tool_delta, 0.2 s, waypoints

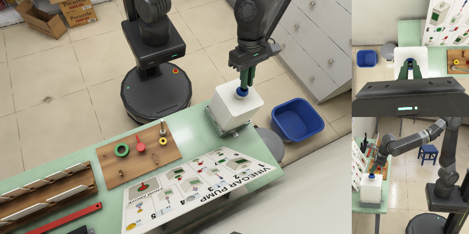R 244 520 369, 19 91 -37, -88 0 -47, 11. Camera 1546, 3 90 43, 100 -4 0

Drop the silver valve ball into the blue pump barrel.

R496497509500500500489
